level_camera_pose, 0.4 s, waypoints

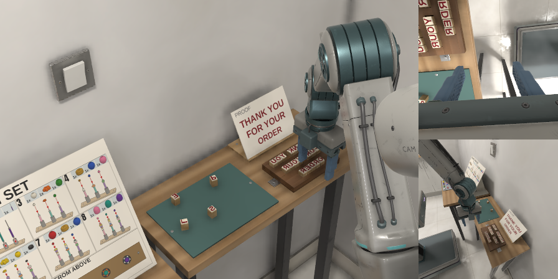R 210 933 1010, 0 100 0, 63 0 -77, 70. Base. Camera 1056, -2 64 76, 100 3 0
R553733502500600500563500423070 B500500500

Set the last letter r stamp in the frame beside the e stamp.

R555730489500600500564500423070
